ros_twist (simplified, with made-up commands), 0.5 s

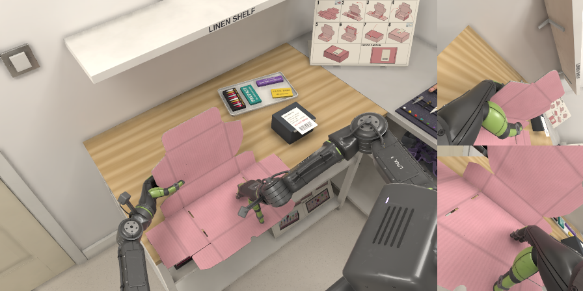R 479 -45 801, -3 0 -100, 100 -1 -3, 96, tips 15 -12 123, 21 104 125, 4 106 126, -13 107 122, -28 104 102. L 641 121 926, -1 -100 -4, -96 0 29, 56, tips 15 -11 124, 22 -81 125, 4 -83 125, -12 -83 122, -28 -83 111. Base. Camera 3 340 1846, 55 -33 -77, -57 -82 -6

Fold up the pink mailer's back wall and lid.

right_twist: {linear: {x: 0.000, y: 0.000, z: 0.000}, angular: {x: 0.00, y: 0.00, z: 0.00}}
right_gripper: {position: 0.096}
right_thumb: {thumb_x: 0.000, thumb_y: 0.000, thumb_z: 0.000}
right_index: {index_x: 0.000, index_y: 0.000, index_z: 0.000}
right_middle: {middle_x: 0.000, middle_y: 0.000, middle_z: 0.000}
right_ring: {ring_x: 0.000, ring_y: 0.000, ring_z: 0.000}
right_little: {little_x: 0.000, little_y: 0.000, little_z: 0.000}
left_twist: {linear: {x: -0.189, y: 0.013, z: -0.015}, angular: {x: 0.19, y: -0.73, z: -0.32}}
left_gripper: {position: 0.055}
left_thumb: {thumb_x: 0.000, thumb_y: 0.000, thumb_z: 0.000}
left_index: {index_x: 0.000, index_y: 0.000, index_z: 0.000}
left_middle: {middle_x: 0.000, middle_y: 0.000, middle_z: 0.000}
left_ring: {ring_x: 0.000, ring_y: 0.000, ring_z: 0.000}
left_little: {little_x: 0.000, little_y: -0.002, little_z: -0.002}
cmd_vel: {linear: {x: 0.000, y: 0.000}, angular: {z: 0.000}}
